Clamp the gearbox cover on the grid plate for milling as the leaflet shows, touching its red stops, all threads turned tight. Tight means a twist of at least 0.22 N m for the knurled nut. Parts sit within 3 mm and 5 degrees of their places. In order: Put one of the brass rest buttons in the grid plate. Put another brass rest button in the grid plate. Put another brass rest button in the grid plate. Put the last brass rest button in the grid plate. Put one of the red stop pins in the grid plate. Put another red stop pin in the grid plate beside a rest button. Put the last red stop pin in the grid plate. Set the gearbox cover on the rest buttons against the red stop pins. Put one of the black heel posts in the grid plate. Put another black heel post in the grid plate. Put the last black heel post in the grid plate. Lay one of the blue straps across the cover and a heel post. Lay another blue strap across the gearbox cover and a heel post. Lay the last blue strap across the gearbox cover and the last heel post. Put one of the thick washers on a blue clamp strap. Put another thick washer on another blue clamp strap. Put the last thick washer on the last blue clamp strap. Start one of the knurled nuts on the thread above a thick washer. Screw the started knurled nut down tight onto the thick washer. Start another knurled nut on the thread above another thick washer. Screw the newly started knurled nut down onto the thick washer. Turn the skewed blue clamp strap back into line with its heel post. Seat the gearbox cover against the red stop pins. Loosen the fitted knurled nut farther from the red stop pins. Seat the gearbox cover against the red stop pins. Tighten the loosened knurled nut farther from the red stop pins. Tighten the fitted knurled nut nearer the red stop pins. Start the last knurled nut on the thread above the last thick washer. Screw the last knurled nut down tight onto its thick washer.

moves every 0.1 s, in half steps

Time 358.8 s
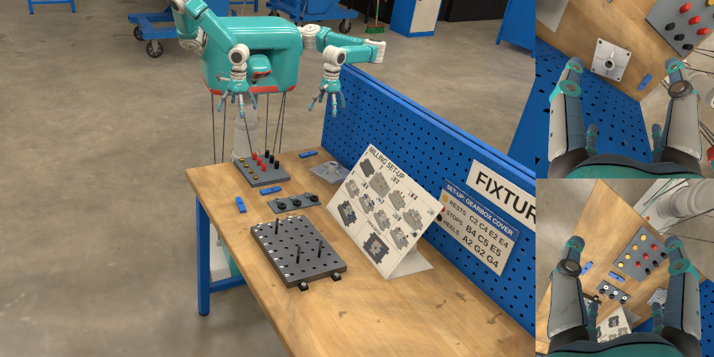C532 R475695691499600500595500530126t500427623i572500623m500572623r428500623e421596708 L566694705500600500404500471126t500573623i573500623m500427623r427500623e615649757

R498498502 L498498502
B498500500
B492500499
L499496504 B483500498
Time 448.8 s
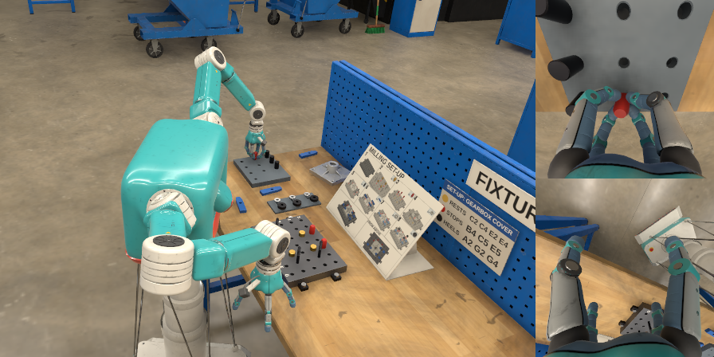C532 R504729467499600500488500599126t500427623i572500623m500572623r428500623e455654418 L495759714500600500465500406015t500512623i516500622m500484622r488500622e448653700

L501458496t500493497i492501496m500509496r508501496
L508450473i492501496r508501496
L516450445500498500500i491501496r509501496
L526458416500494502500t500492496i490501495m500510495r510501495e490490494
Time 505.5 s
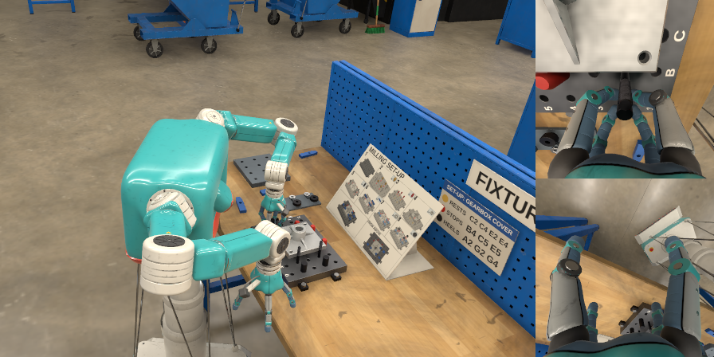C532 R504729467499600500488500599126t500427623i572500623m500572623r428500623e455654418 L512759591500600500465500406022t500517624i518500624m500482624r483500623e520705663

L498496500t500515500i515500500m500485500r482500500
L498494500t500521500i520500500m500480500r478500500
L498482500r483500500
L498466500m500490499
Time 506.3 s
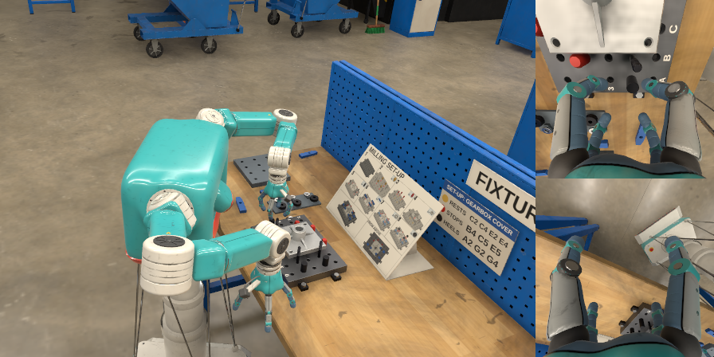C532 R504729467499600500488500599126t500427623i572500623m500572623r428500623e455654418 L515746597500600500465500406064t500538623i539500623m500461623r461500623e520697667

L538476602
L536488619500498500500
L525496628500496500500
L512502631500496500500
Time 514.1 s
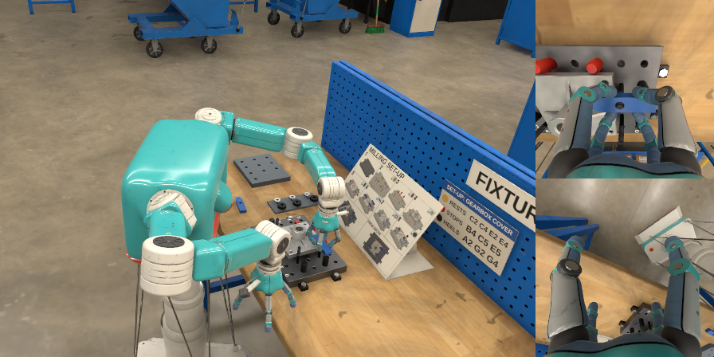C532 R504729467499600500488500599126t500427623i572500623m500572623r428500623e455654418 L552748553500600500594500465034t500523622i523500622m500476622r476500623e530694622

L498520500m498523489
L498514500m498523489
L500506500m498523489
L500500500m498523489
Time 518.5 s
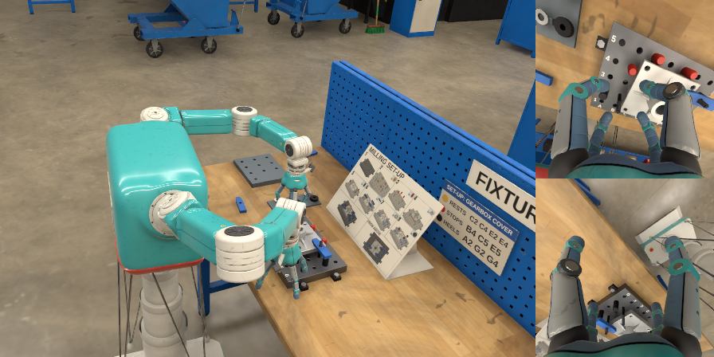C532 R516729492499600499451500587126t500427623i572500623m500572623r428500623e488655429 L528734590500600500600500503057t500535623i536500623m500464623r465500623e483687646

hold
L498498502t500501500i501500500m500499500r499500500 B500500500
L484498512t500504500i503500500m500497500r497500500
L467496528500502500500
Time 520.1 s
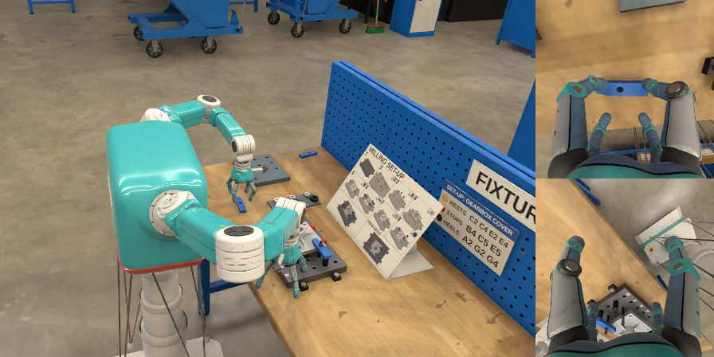C532 R516729492499600499451500587126t500427623i572500623m500572623r428500623e488655429 L483757631500600500587500451064t500539623i538500623m500462623r461500623e445698691

L497522503500502500500
hold
hold
hold
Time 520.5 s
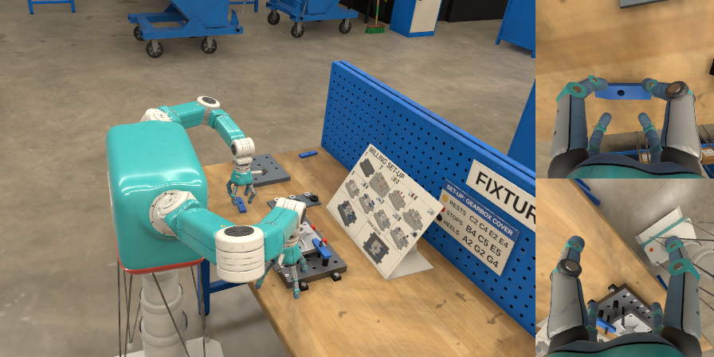C532 R516729492499600499451500587126t500427623i572500623m500572623r428500623e488655429 L483759631500600500587500451064t500539623i538500623m500462623r461500623e444699691

hold
hold
L500496500
hold
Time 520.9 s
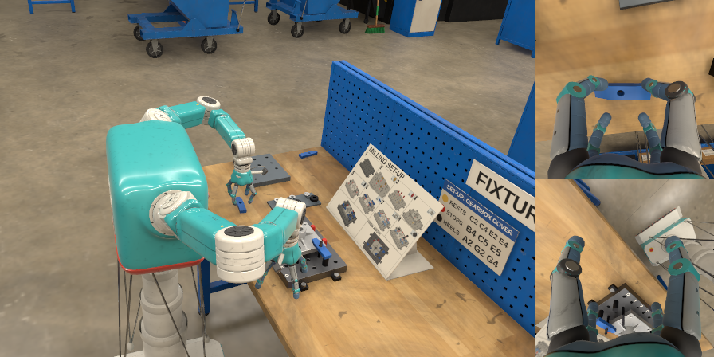C532 R516729492499600499451500587126t500427623i572500623m500572623r428500623e488655429 L483759631500600500587500451064t500539623i538500623m500462623r461500623e445699691

hold
R500498500 L498498500
hold
L498500500t500496500i496500500m500504500r504500500
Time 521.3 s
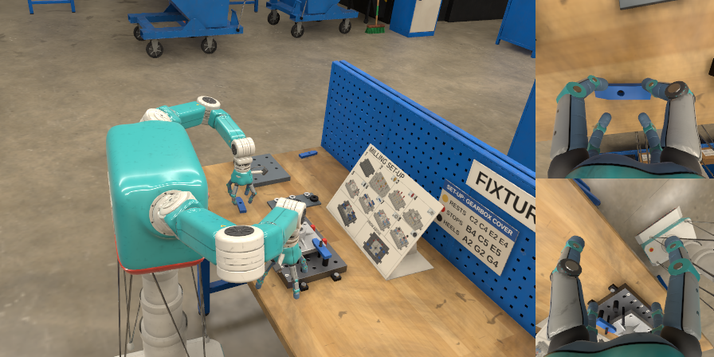C532 R516729492499600499451500587126t500427623i572500623m500572623r428500623e488655429 L483759631500600500587500451064t500539623i538500623m500462623r461500623e445699691

L498506500t500495500r505500500
L498516500i496500500m500505500
L500524498t500499500i499500500m500501500r501500500
L500526498t500494498i492500498m500508498r508500498
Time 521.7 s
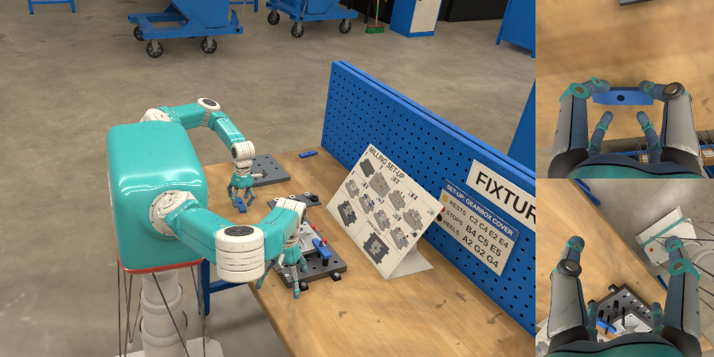C532 R516729492499600499451500587126t500427623i572500623m500572623r428500623e488655429 L483764631500600500587500451055t500534623i535500623m500466623r465500623e444701691

L498522498t500498500i497500500m500502500r502500500
L498516500t500495499i494500499m500506499r507500499
Lt500502501i502500501m500499501r499500501
Lt500501501i501500501
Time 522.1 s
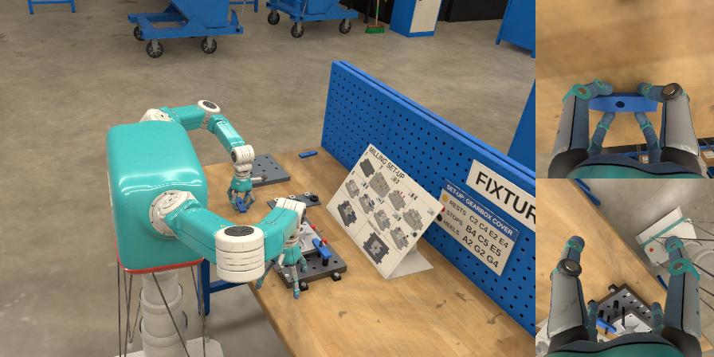C532 R516729492499600499451500587126t500427623i572500623m500572623r428500623e488655429 L483767631500600500587500451048t500531623i531500622m500470622r470500623e444703691

Li502500501
hold
Lt500496500i496500500m500504500r504500500
Lt500494500i495500500r505500500
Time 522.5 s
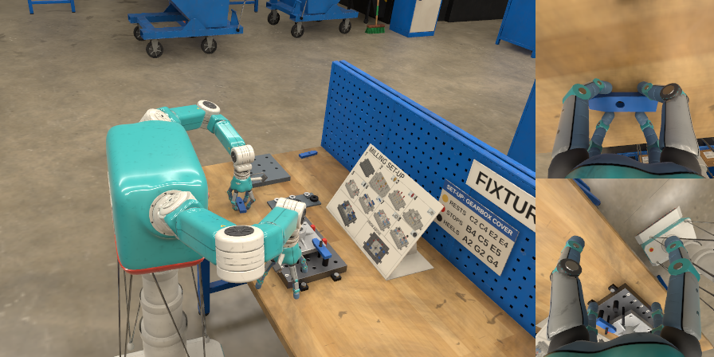C532 R516729492499600499451500587126t500427623i572500623m500572623r428500623e488655429 L483767631500600500587500451047t500531623i531500623m500470623r470500623e444703691

Lm500505500r505500500
Lt500495500i495500500m500504500r505500500
Li495500500m500504500r505500500
Lt500500499i495500500m500505500r505500500
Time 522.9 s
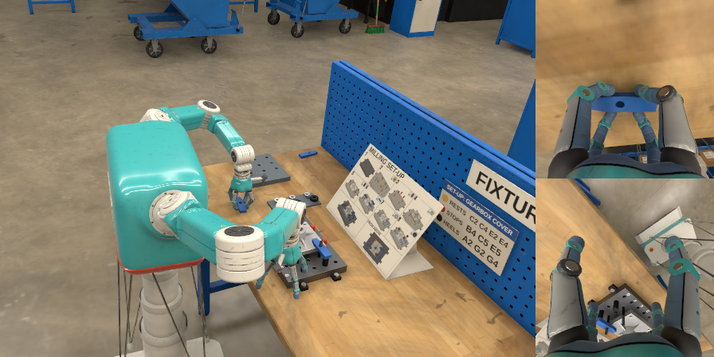C532 R516729492499600499451500587126t500427623i572500623m500572623r428500623e488655429 L483767631500600500587500451039t500526624i527500623m500474623r474500624e444703691

Lt500498499i498500499m500501499r502500499
Lt500491497i490500496m500510496r511500496
Lt500484494i481500491m500518492r520500491
Lt500481492i475500488m500524489r525500488
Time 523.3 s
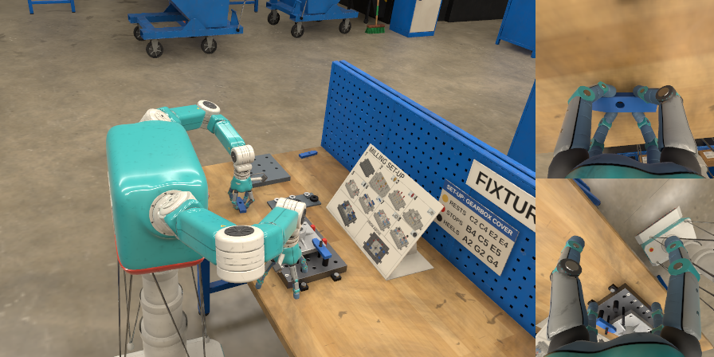C532 R516729492499600499451500587126t500427623i572500623m500572623r428500623e488655429 L483767631500600500587500451036t500525623i525500623m500475622r476500623e444703691

Li477500489r524500488
Lt500488496i485500494m500515494r516500493
Lt500489495
hold
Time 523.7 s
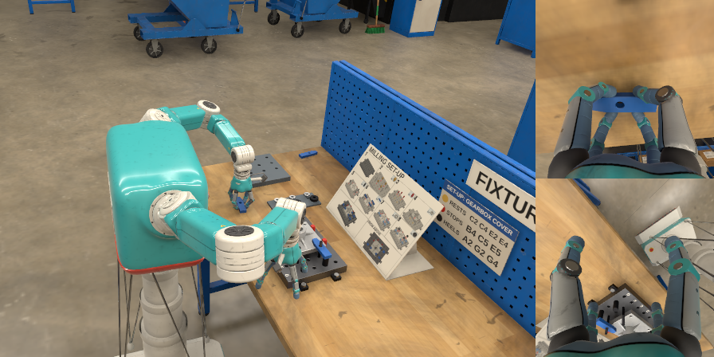C532 R516729492499600499451500587126t500427623i572500623m500572623r428500623e488655429 L483767631500600500587500451035t500524623i524500622m500476622r476500623e444703691

Lt500488495
L500494500
L500478498
L502458498500502500500
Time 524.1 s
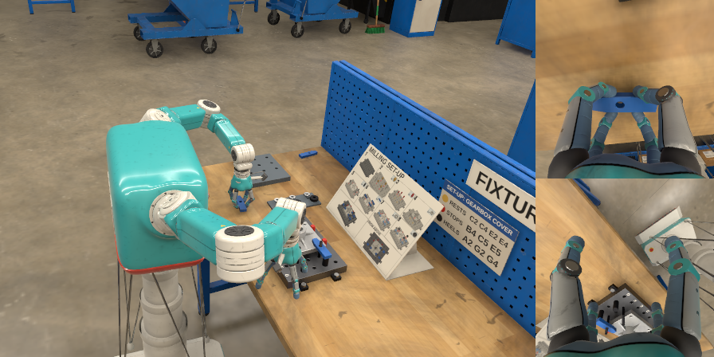C532 R516729492499600499451500587126t500427623i572500623m500572623r428500623e488655429 L483764631500600500587500451035t500524623i524500622m500476622r476500623e444703691

L504442491500518500500
L509436484500536500500i483500493m500516493r518500492
L514440478500556500500t500486494i481500492m500519492r520500491
L517446476500568500500t500484493i479500490m500521490r522500489
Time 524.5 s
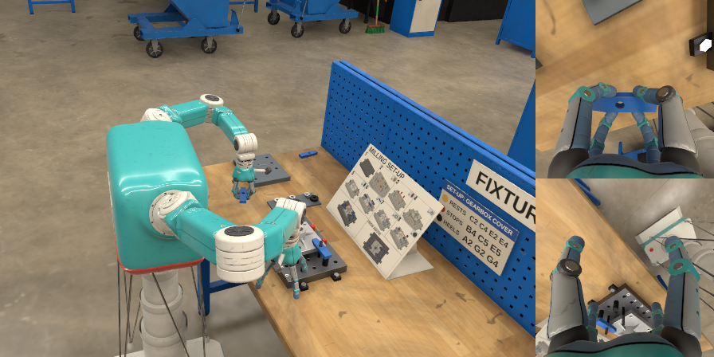C532 R516729492499600499451500587126t500427623i572500623m500572623r428500623e488655429 L486752627500600500567500426035t500524623i524500622m500476622r476500623e448696690

L518452471500572500500t500483492i478500489m500522489r523500488
L521456466500574500500
L523460464500576498500
L524464462500574498500
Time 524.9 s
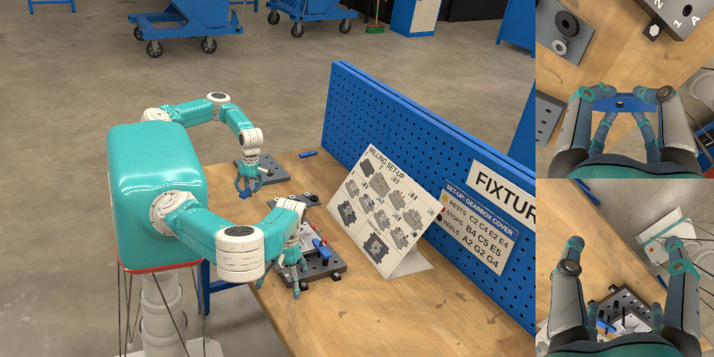C532 R516729492499600499451500587126t500427623i572500623m500572623r428500623e488655429 L491744620500600500518500402034t500524623i524500622m500476622r477500623e456691685

L526468461500574500500
L526470459500574500500
L527474457500574500500
L527476457500574498500
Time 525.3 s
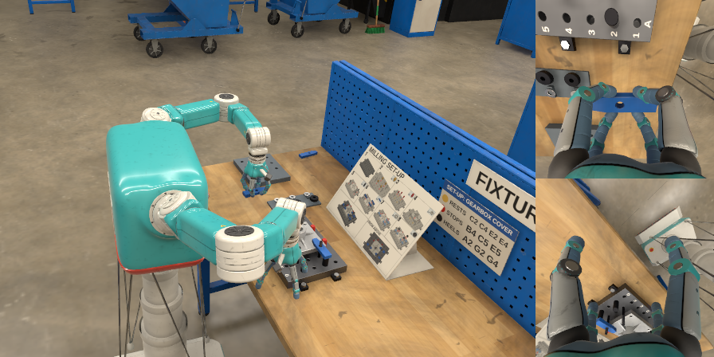C532 R516729492499600499451500587126t500427623i572500623m500572623r428500623e488655429 L497738611500600500464500407034t500524623i524500622m500476622r477500623e465688677

L527478457500574498500
L529480456500574500500
L529484454500574500500
L529486454500576498500
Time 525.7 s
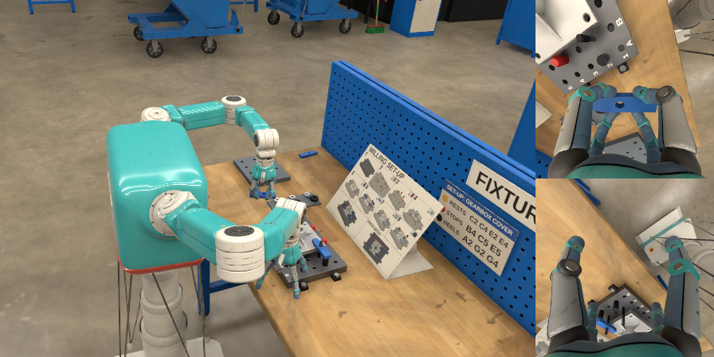C532 R516729492499600499451500587126t500427623i572500623m500572623r428500623e488655429 L503735602500600500420500440034t500524623i524500622m500476622r477500623e472687668

L529488454500576498500
L529490454500574500500
L530492454500574500500
L530496454500574498500
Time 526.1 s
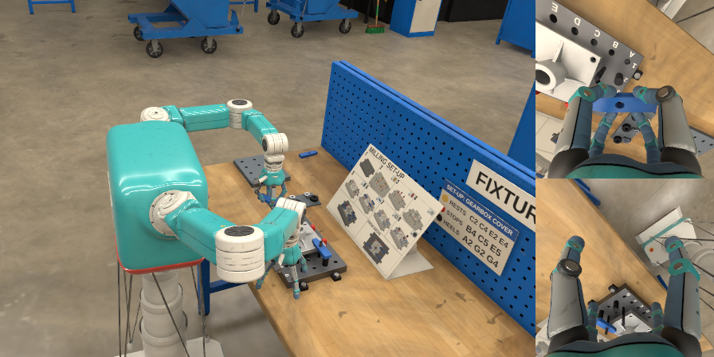C532 R516729492499600499451500587126t500427623i572500623m500572623r428500623e488655429 L510734592500600500400500491034t500524623i524500622m500476622r477500623e478686658

L529504454500574498500
L526512459500570498500
L518522471500548500500
L511526483500524500500
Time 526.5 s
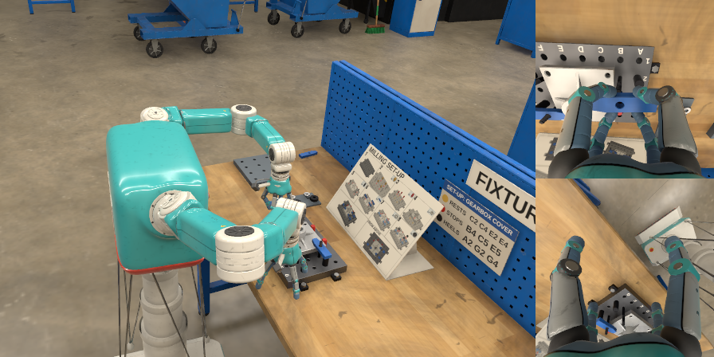C532 R516729492499600499451500587126t500427623i572500623m500572623r428500623e488655429 L515738584499600500406499533034t500524623i524500622m500476622r477500623e482687649

L503516493500508498500
hold
hold
L498498498500500500500
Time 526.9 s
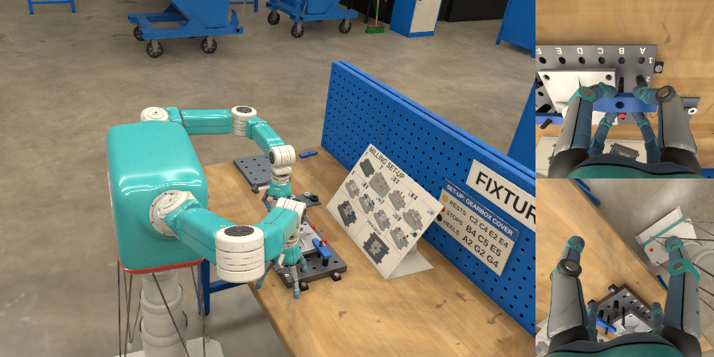C532 R516729492499600499451500587126t500427623i572500623m500572623r428500623e488655429 L516740584500600500406500535034t500524623i524500622m500476622r477500623e482688648

hold
L498500500
L500504500500502500500
L500510500
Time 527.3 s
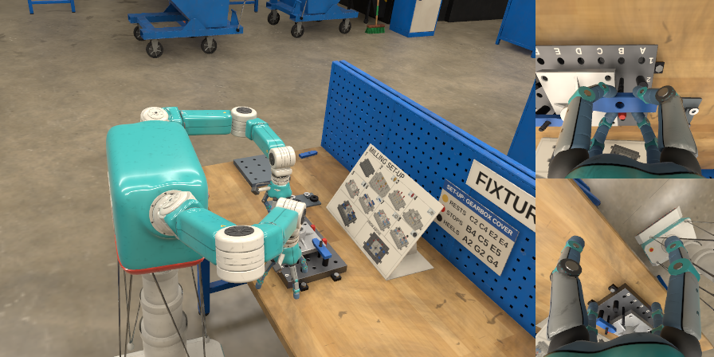C532 R516729492499600499451500587126t500427623i572500623m500572623r428500623e488655429 L516741584500600500407500536034t500524623i524500622m500476622r477500623e482689648

L498512498
L498512500
L498512500
L498516500
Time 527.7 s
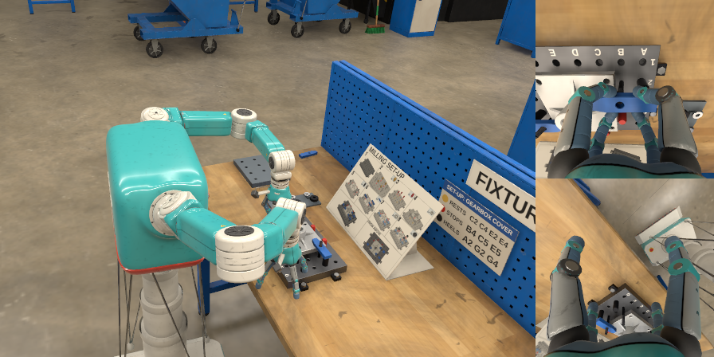C532 R516729492499600499451500587126t500427623i572500623m500572623r428500623e488655429 L516745584500600500407500536034t500524623i524500622m500476622r477500623e482691648

L498522498
L500524498
L500520500
L498514500
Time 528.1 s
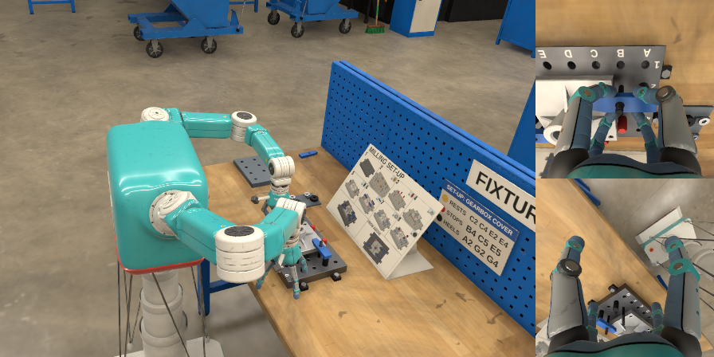C532 R516729492499600499451500587126t500427623i572500623m500572623r428500623e488655429 L516750584500600500407500536034t500524623i524500622m500476622r477500623e482693648

L498508500
L498502498
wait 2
Lt500492497i488501496m500512496r512501495
Lt500501500i499500500m500501500r501500500
L498496500t500502500i501500500m500499500r499500500
Lt500502500i503500500m500498500r498500500
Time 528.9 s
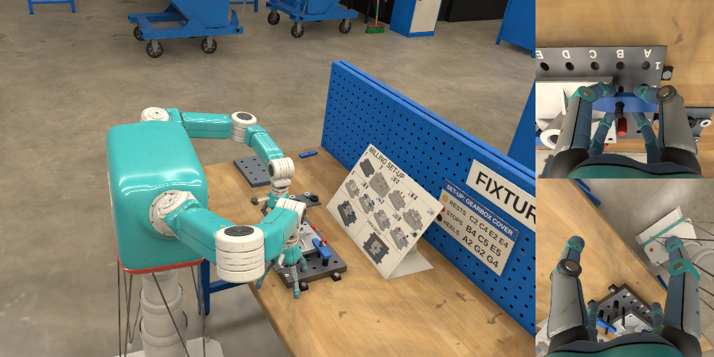C532 R516729492499600499451500587126t500427623i572500623m500572623r428500623e488655429 L516751584500600500407500536038t500526623i526500623m500475623r475500623e482694648

Lt500503500i503500500m500497500r497500500
Lt500508500i508500500m500492500r491500500
L500496498t500510500i510500500m500490500r489500500
L500490498t500507500i507500500m500492500r492500500
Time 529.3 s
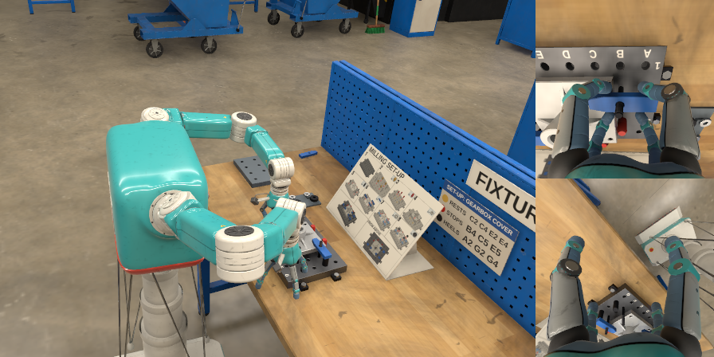C532 R516729492499600499451500587126t500427623i572500623m500572623r428500623e488655429 L516751584500600500407500536054t500534623i533500623m500467623r467500623e482694648

L498474500t500503500m500496500r496500500
L498460500
L500450500
L500444500500498500500
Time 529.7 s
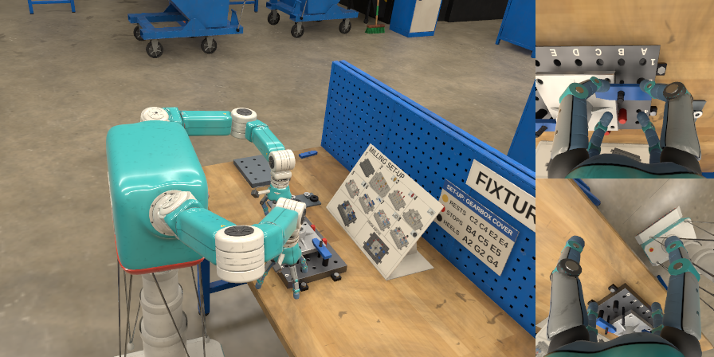C532 R516729492499600499451500587126t500427623i572500623m500572623r428500623e488655429 L516742584500600500407500536058t500536623i535500623m500465623r464500623e482690648

L498446500
L498454498
L498470498
hold
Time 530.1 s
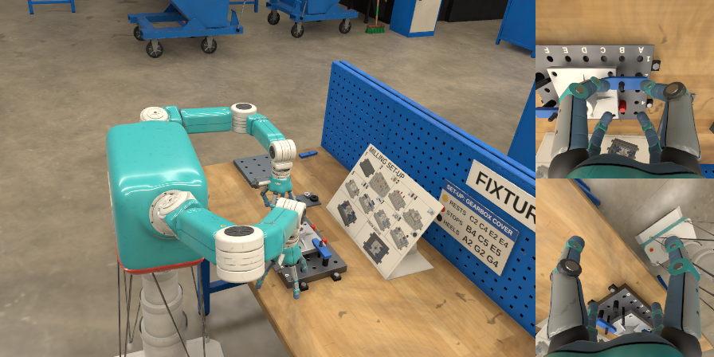C532 R516729492499600499451500587126t500427623i572500623m500572623r428500623e488655429 L516735584500600500406500535058t500536623i535500623m500465623r464500623e482685648

hold
L500498500
hold
B501500496
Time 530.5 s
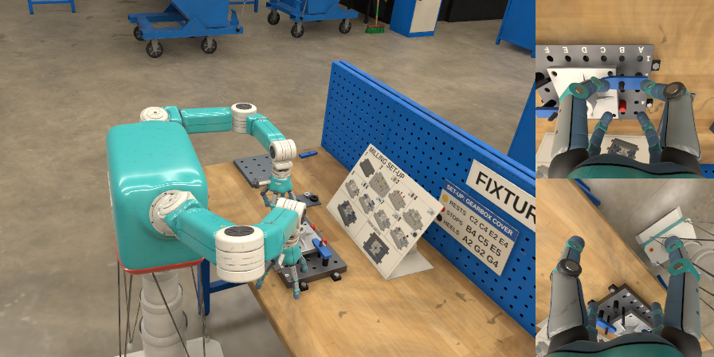C532 R516729492499600499451500587126t500427623i572500623m500572623r428500623e488655429 L516735584500600500406500535058t500536623i535500623m500465623r464500623e482685648

B502500489
B503500478
B505499468
B506498461
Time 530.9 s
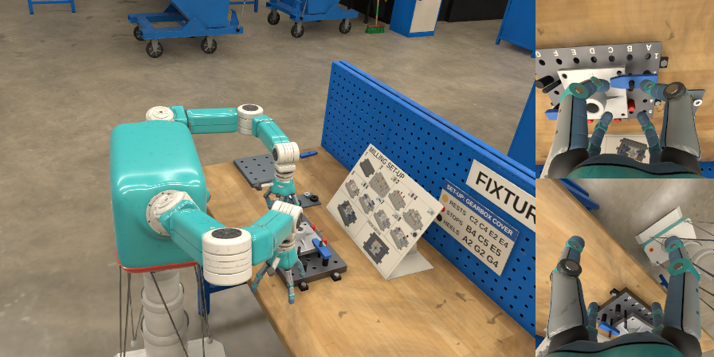C532 R513729487499600499457500590126t500427623i572500623m500572623r428500623e483655427 L519734578500600500409500542058t500536623i535500623m500465623r464500623e488685645

R500498498 B507497456
B509496449
L500498498 B511495445
B511492443
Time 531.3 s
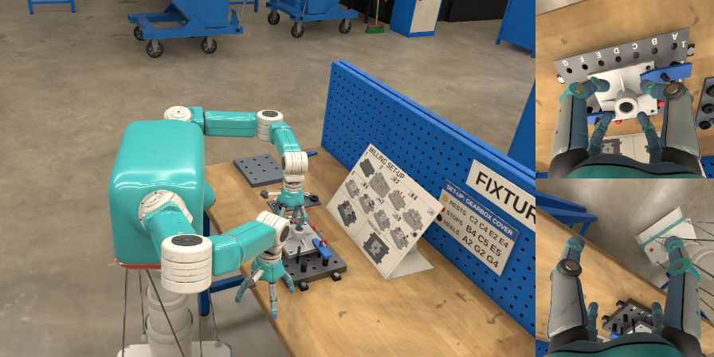C532 R504729474499600500474500596126t500427623i572500623m500572623r428500623e464655420 L525735563500600500418500557058t500536623i535500623m500465623r464500623e506685635

B512491441
B513488438
B514486437
L500498498 B515484436
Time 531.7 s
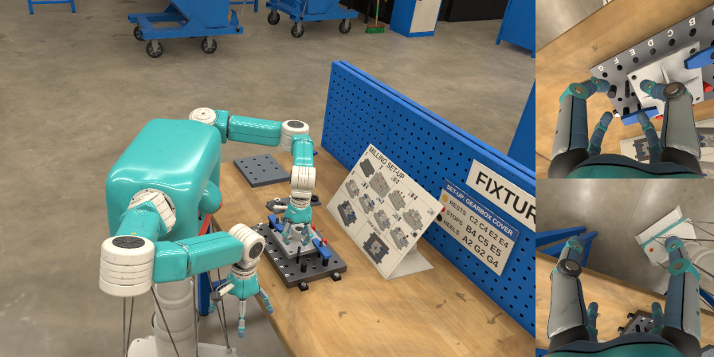C532 R487729460499600500497500600126t500427623i572500623m500572623r428500623e437655417 L529735542500600500433500574058t500536623i535500623m500465623r464500623e527685617

R498498498 B517482438
B518479438
B518478437
B517476438
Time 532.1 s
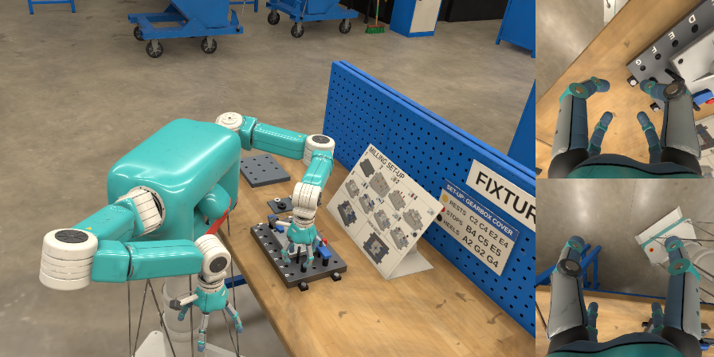C532 R469729450499600500521500598126t500427623i572500623m500572623r428500623e410655420 L530735519500600500453500588058t500536623i535500623m500465623r464500623e545685592

B517473442
R500498500 B516471445
B515469447
B514467450
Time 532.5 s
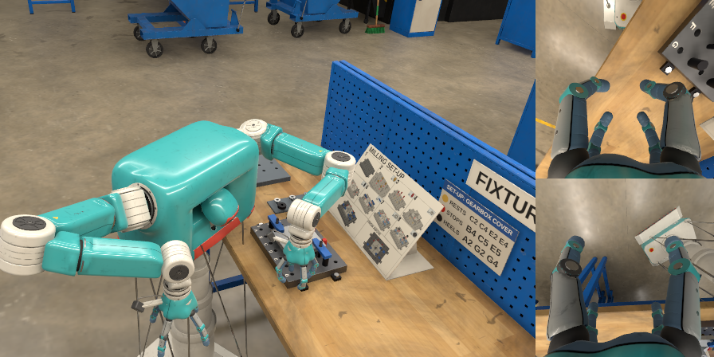C532 R452729444499600500542500591126t500427623i572500623m500572623r428500623e387655429 L526735498500600500474500597058t500536623i535500623m500465623r464500623e558685565

B512465457
B511463462
R500498500 B510461470
B508460476
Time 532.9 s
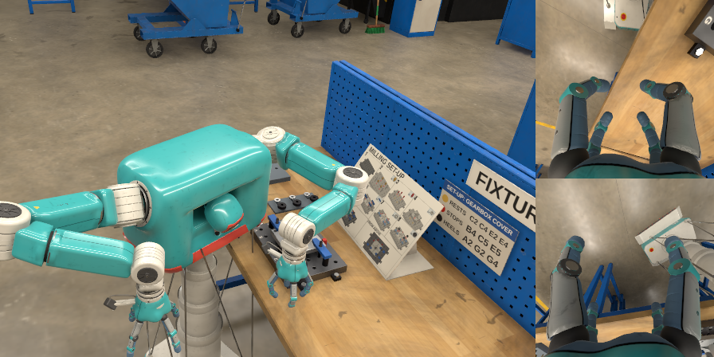C532 R440729442499600500556500583126t500427623i572500623m500572623r428500623e371655438 L522735484500600500489500599058t500536623i535500623m500465623r464500623e563685543

B505458484
B504457492
B502455501
B500455509
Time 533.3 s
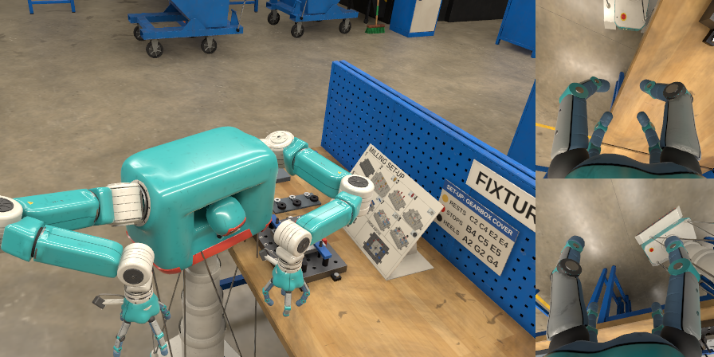C532 R434729441499600501562500578126t500427623i572500623m500572623r428500623e365655443 L519735476500600500497500600058t500536623i535500623m500465623r464500623e565685531

R500496502
hold
hold
hold
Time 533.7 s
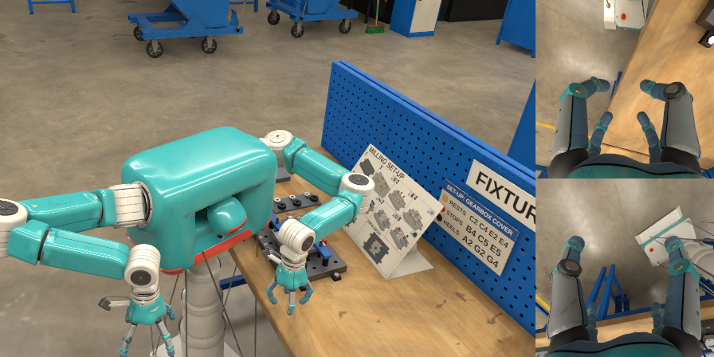C532 R438729440499600501560500580126t500427623i572500623m500572623r428500623e368655440 L521735478500600500494500600058t500536623i535500623m500465623r464500623e566685534

hold
hold
hold
B499500501
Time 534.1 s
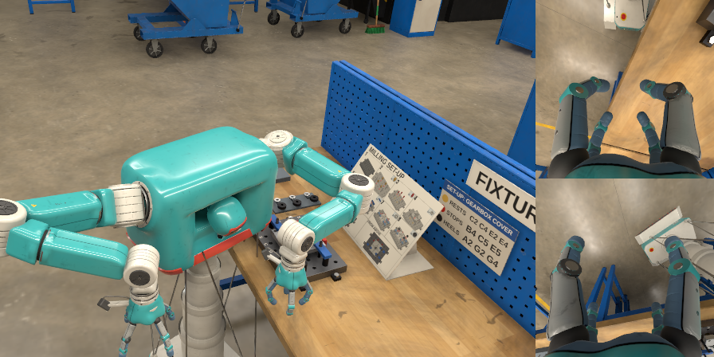C532 R437729440499600501560500580126t500427623i572500623m500572623r428500623e368655441 L521735477500600500495500600058t500536623i535500623m500465623r464500623e566685534

B492500505
B480500504
B467500504
B457502496
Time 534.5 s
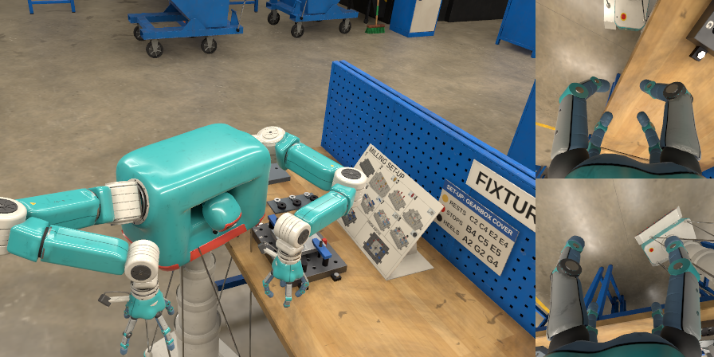C532 R435729446499600501557500582126t500427623i572500623m500572623r428500623e367655442 L517735486500600500491500600058t500536623i535500623m500465623r464500623e561685542

B449502502
B443502509
B438502514
B434502518
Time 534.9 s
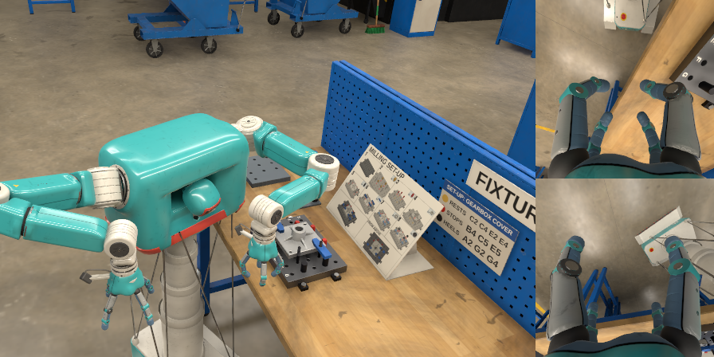C532 R419729463499600501556500583126t500427623i572500623m500572623r428500623e352655458 L500735505500600500489500599058t500536623i535500623m500465623r464500623e544685561

B433502521
B435502523
R502498500 B437502524
B442502523
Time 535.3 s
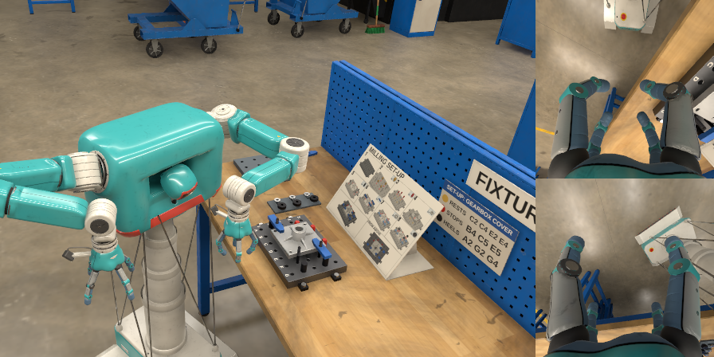C532 R403729482499600500552500585126t500427623i572500623m500572623r428500623e336655474 L483735527500600500485500599058t500536623i535500623m500465623r464500623e524685584

B450502522
B459503522
B469503521
L502498500 B480503521
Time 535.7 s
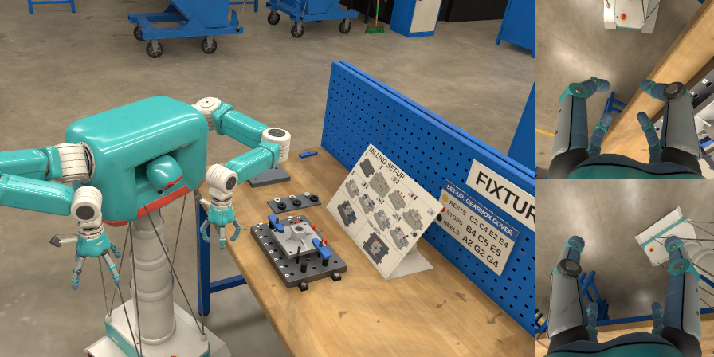C532 R393729492499600500551500586126t500427623i572500623m500572623r428500623e325655484 L471734539500600500483500599058t500536623i535500623m500465623r464500623e511685598

B491503519
hold
L502500498
hold
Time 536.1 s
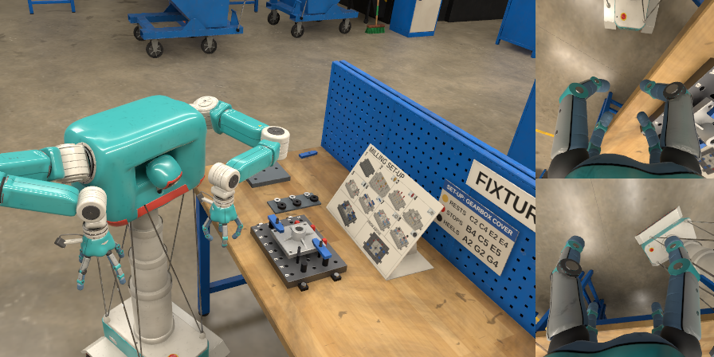C532 R396729492499600500548500588126t500427623i572500623m500572623r428500623e327655483 L473735541500600500480500598058t500536623i535500623m500465623r464500623e509685603

hold
hold
hold
hold
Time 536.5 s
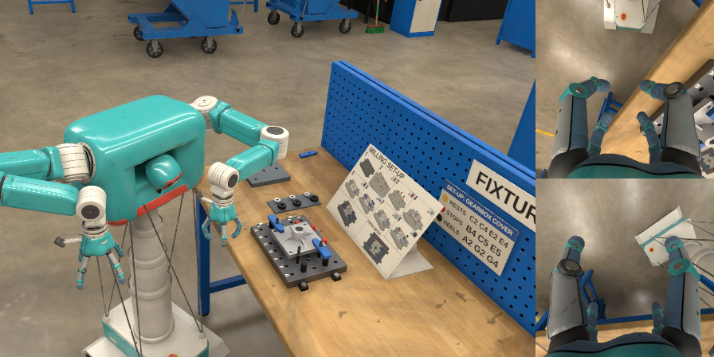C532 R395729493499600500548500588126t500427623i572500623m500572623r428500623e327655483 L473735541500600500480500598058t500536623i535500623m500465623r464500623e509685604

hold
hold
L509498522t500503500i503500500m500496500r497500500 B500500500
L521498546500498500500
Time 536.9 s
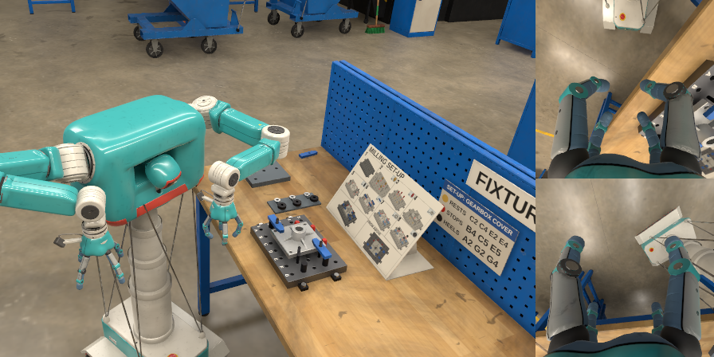C532 R395729493499600501548500588126t500427623i572500623m500572623r428500623e326655483 L474735545500600500480500598060t500537623i536500623m500464623r464500623e510685605

L532496579500482500500m500497500
L544496601500466500500
L551498614500456500500
L552498619500454502500
